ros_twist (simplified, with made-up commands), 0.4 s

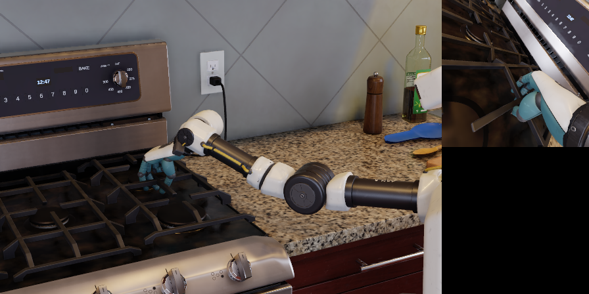R 779 -319 1081, 17 -6 -98, 98 -3 18, 16, tips 13 28 123, 22 69 125, 4 49 124, -11 42 56, -22 42 51. Camera 8 1244 1768, 34 -89 -32, -94 -35 -1

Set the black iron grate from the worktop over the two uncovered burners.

twist: {linear: {x: 0.003, y: -0.002, z: -0.039}, angular: {x: 0.00, y: -0.02, z: 0.00}}
gripper: {position: 0.001}
thumb: {thumb_x: 0.000, thumb_y: 0.000, thumb_z: 0.000}
index: {index_x: 0.000, index_y: 0.000, index_z: 0.000}
middle: {middle_x: 0.000, middle_y: 0.000, middle_z: 0.000}
ring: {ring_x: 0.000, ring_y: 0.000, ring_z: 0.000}
little: {little_x: 0.000, little_y: 0.000, little_z: 0.000}
